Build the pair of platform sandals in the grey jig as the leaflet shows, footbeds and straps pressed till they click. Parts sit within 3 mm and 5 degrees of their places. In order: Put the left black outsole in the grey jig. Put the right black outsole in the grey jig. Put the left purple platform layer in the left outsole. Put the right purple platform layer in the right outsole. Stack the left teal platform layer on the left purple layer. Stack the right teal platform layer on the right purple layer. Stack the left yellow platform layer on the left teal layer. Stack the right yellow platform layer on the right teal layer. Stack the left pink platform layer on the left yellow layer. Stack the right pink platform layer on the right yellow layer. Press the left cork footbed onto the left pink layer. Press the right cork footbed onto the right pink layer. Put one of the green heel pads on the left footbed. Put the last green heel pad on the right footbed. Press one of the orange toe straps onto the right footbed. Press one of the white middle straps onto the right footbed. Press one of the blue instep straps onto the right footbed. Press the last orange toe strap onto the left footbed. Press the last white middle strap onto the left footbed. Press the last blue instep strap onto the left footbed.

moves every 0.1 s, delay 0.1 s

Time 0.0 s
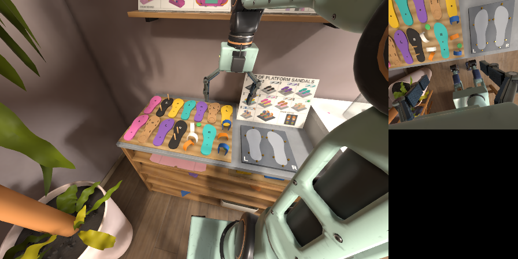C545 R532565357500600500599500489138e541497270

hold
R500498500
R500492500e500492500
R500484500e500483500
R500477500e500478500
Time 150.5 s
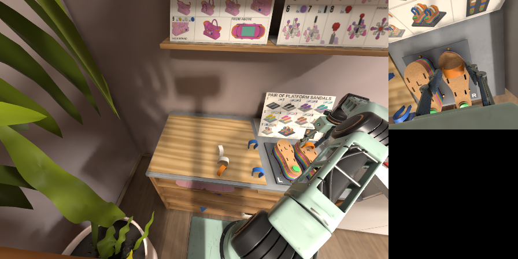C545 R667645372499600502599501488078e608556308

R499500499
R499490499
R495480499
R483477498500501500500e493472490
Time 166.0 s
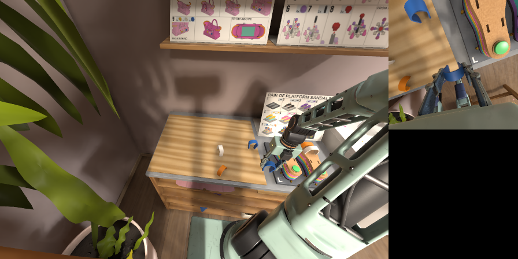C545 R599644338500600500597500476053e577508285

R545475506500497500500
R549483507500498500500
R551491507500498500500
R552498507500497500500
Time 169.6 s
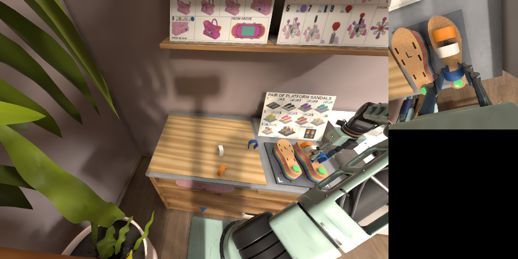C545 R663641348499600500599501488053e607537290

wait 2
R501500499
R501502498
hold
R500500499501501500521
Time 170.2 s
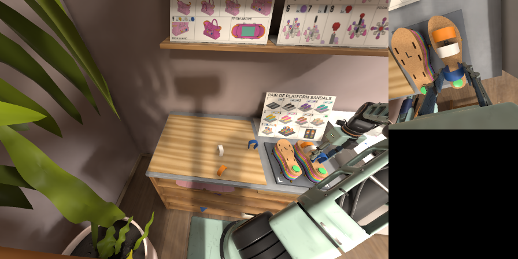C545 R664641348499600499599501489053e607537291

hold
hold
hold
R500499500
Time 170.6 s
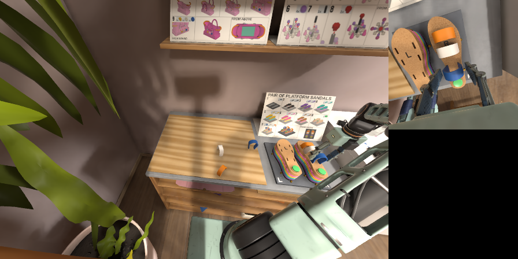C545 R664641348499600501599501488074e608537290

R500490500
R499480500500499500500
R493471500500498500500
R484468500500497500500
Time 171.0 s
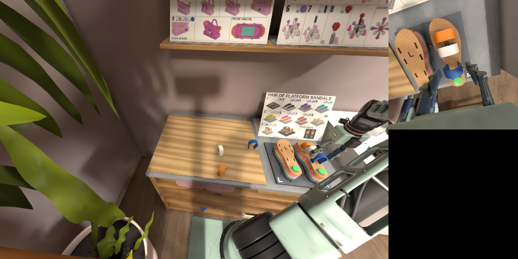C545 R664637348499600500599501488074e606535290

R469477499500494500500e483475489
R455490498500490500504e480472487
R448500497499488500500
R446505497499488501500
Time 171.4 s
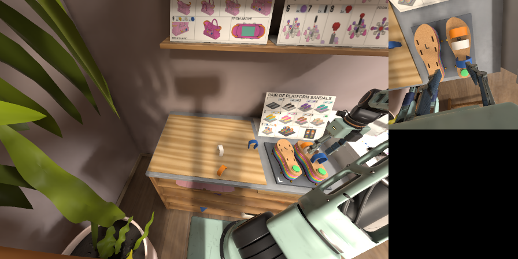C545 R651627348500600501600500497074e599524285

R446509498500489501500
R447510498500489501500
R446510498500488501500
R447510498500488501500
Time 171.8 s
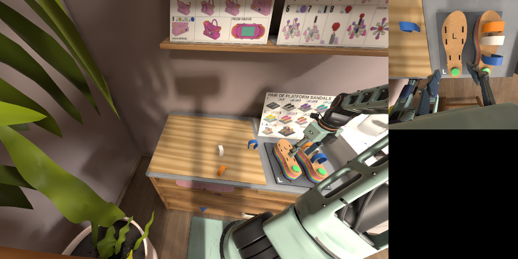C545 R628631346500600500599500515078e588514283

R447510498500488501500
R446510498500488501500
R446510498500489501500e485492500
R445511498500489500500e486493501
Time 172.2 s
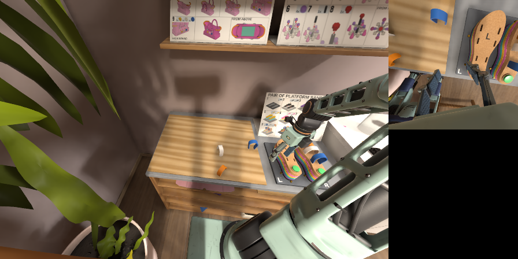C545 R605635345500600500594500533078e580509282

R445511498500488500500e485495504
R447510499500488501500
R446510498500488501500
R447510498500489501500
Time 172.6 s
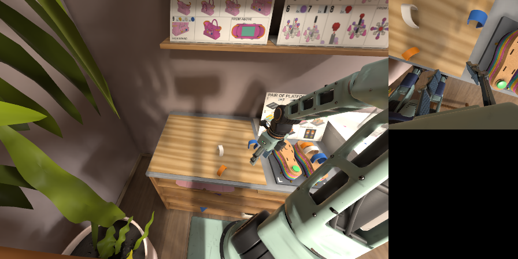C545 R581640344500600500587500549078e573506283

R446510498500489501500
R447511498500488501500
R448510498500488501500
R451509498500490500500
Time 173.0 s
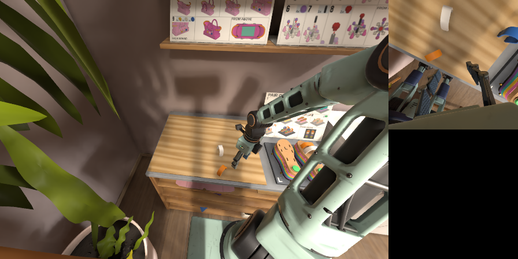C545 R558644343500600500577500564078e566505288

R462507499500492500500
R476505499500495501500
R489503499
R496501500500499501500
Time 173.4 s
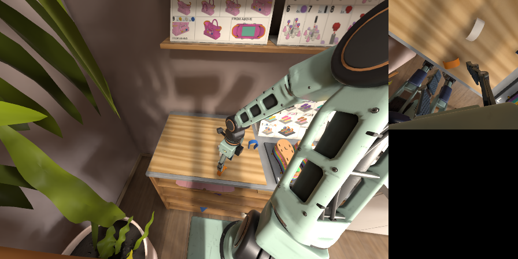C545 R541647342500600500569499572078e560506294

hold
hold
R501500500
hold
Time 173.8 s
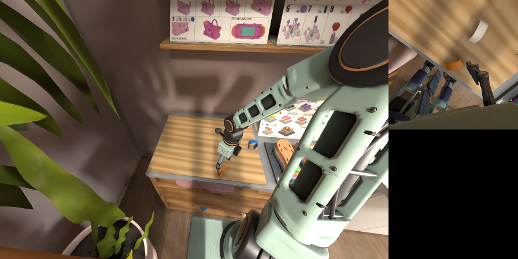C545 R540648342500600500568500573078e560506294

R501500500
R501500500
hold
hold
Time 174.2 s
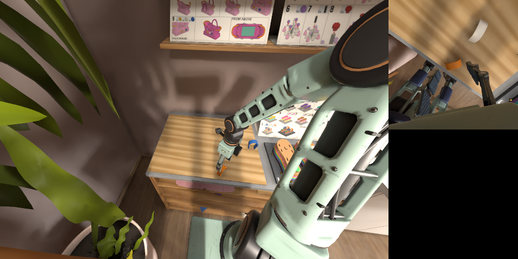C545 R540648342499600500568500573078e560506294

R500510500
R500520499
R500529499
R500531499500500499500
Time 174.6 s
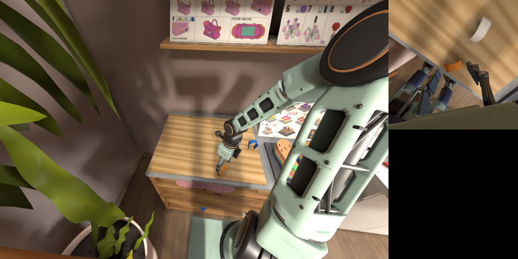C545 R540653341499600500568500573078e561508298

R500526499
R500517500
R500508500
R500502500500500500500
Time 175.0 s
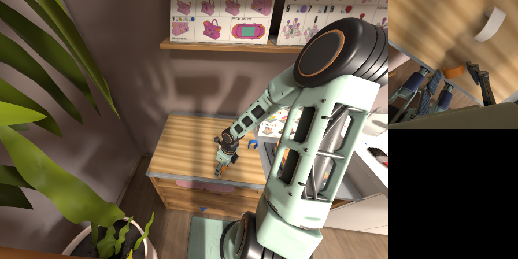C545 R540663341500600500568500573078e559514307

hold
R500499500500500500460
R500500500500500500460
R500500500500500500460
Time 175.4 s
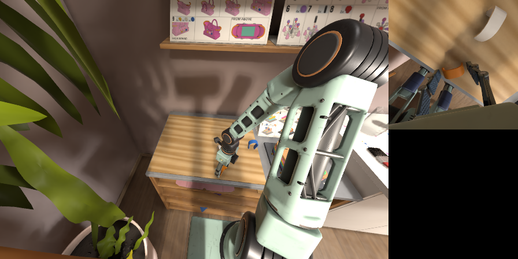C545 R540663341500600500568500573076e559514308

R500500500500500500460
R500500500500500500460
R500500500500500500490
R500500500500500500490
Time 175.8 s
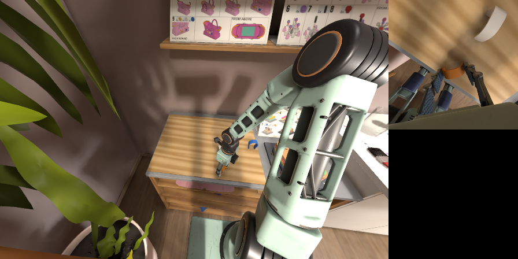C545 R540663341500600500568500573061e559514308

R500500500500500500490
R501498501
R504491502500501500500
R510482503500503500500
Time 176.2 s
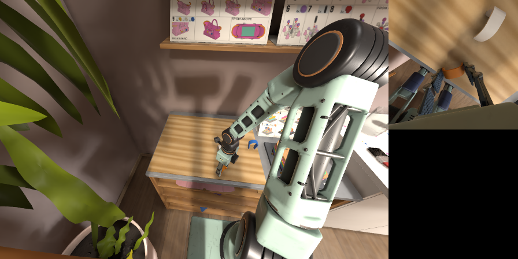C545 R541662341500600500568500573061e559514308

R524480508500507500500e520493480
R539483513500511500500e525498482
R549486517500513501500e525501485
R551487517500514501500
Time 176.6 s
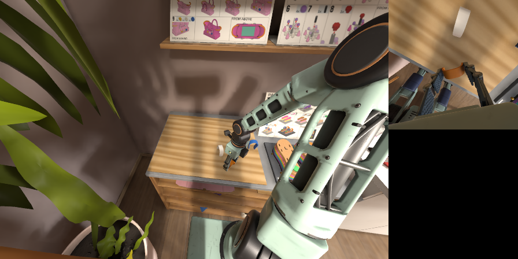C545 R553654346500600500577500564061e566511300

R552487517500514500500
R553487518500514499500
R552487518500514499500
R552487518500515499500
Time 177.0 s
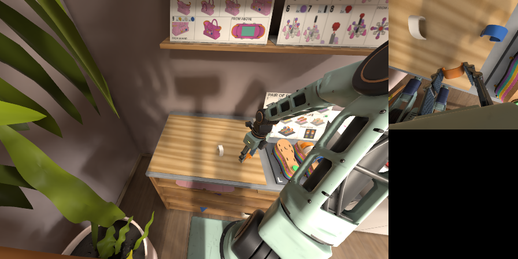C545 R576649354499600500589501546061e576513296

R552488518500515500500
R553487518500514500500
R553487517500514499500
R552488518501515499500e518514504
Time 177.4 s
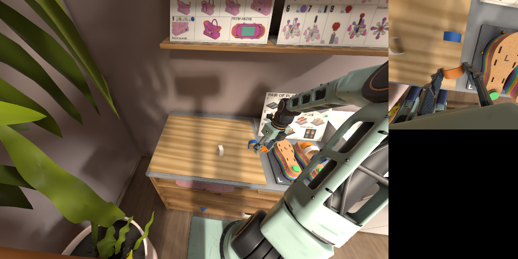C545 R598643362498600499597502526061e583517296

R552491518501514499500
R553494518500514499500
R552498518500515499500
R548502518501514499500
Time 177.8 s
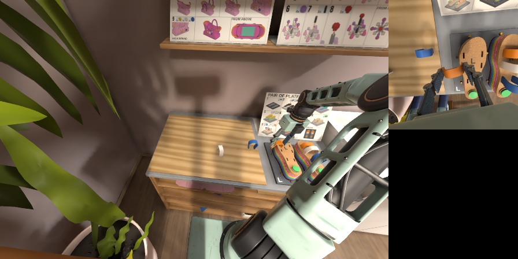C545 R621639370498600500600502504060e591525299

R537504513501510499500
R525505509501506499500
R511503505501503499500
hold
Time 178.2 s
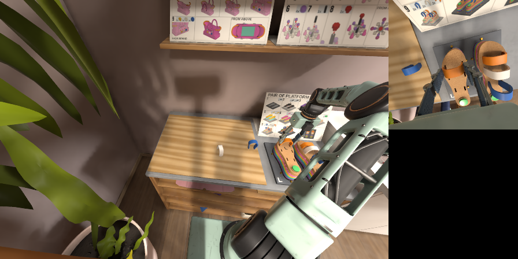C545 R636641375498600501600502490060e597535304

R500500500
hold
R500501500
R500504499
R499507498
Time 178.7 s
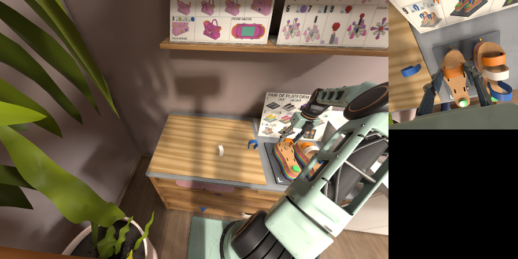C545 R636641375499600501599501490060e597536305

R500508498500501500500
R500506499
R500504500
hold
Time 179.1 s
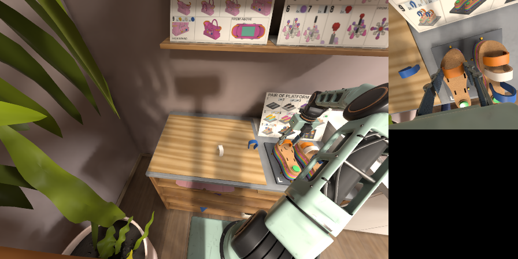C545 R636644375499600501599501489060e598536305

hold
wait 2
R500506500499500500500
R500512500
R500515500
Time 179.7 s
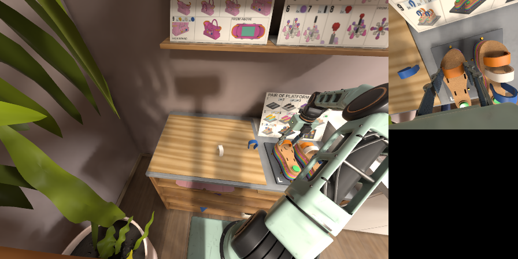C545 R636645375499600500599501489060e598537306

R500519500
R500520500
R500519500
R500513500
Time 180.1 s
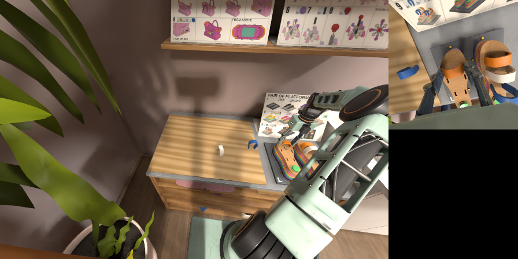C545 R636646376499600500599501489060e599538307

R501507500
R501500500
R500495500
R500494500
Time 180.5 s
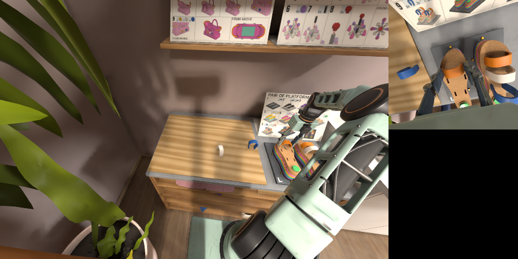C545 R636645375499600500599501489060e598537306

hold
hold
hold
R500501500
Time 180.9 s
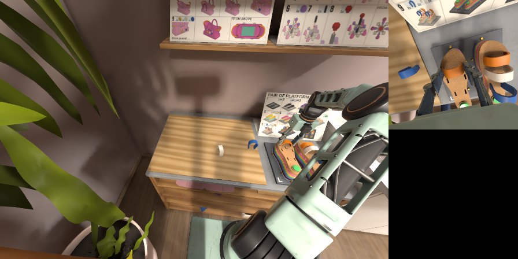C545 R635644375499600501599501489060e598536305

R500504500499501500518
hold
hold
hold
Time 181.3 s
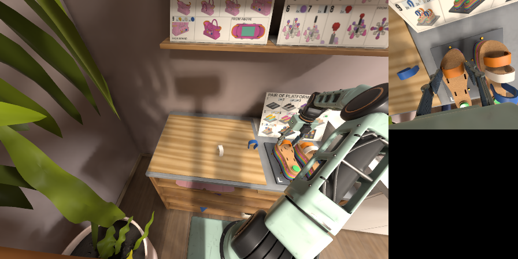C545 R636645375499600500599501488073e598537306

R500499500
R499490500
R495480500500501500500
R485475501500506500500e490483493
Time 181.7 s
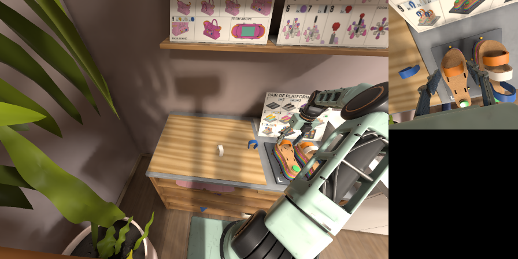C545 R635642375499600500599501488078e597536305

R474477501500511500500e485479493
R463486500500515500500
R455495500500518500500
R453502500500519500500
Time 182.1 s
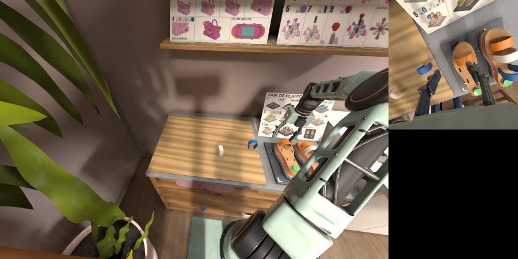C545 R622635375500600500595501470078e591528303

R452504501500519500500
R452505501500519501500
R452506501500519501500
R452507500499519500500
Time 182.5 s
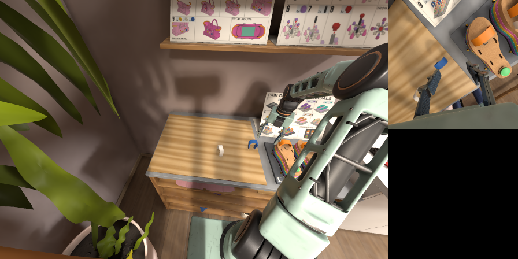C545 R602636375500600500583501444078e580520304

R451506500499519500500
R451506501500519501500
R452506501500519501500e480494503
R452506500500520500500
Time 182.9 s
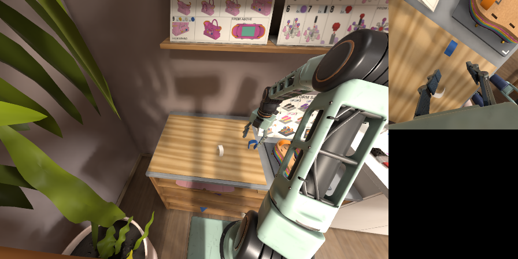C545 R581639375499600500564500423078e568516306

R452506500500519500500
R452506501500519501500
R452505501500519501500
R453505500500519500500
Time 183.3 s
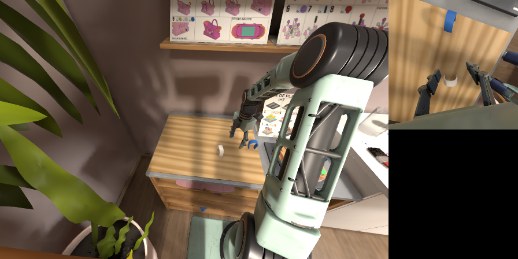C545 R560642375499600500539500408078e558514309

R455505500500518500500
R467505500500513501500
R478504501500509501500
R489502500
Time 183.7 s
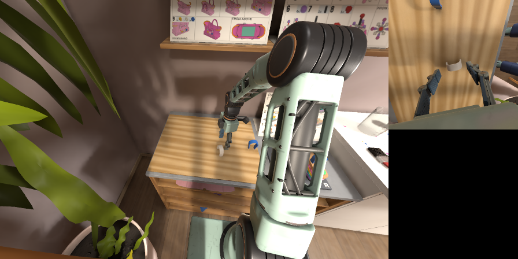C545 R543644374499600500517500401078e548514311

hold
hold
hold
R500507500
